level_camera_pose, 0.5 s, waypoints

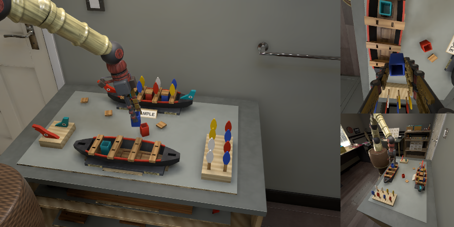R -152 738 1002, 22 98 0, 0 0 100, 36. Base. Camera 966, -1 59 81, 100 1 0
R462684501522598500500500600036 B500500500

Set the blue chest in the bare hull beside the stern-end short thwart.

R471703486521598496517500599027
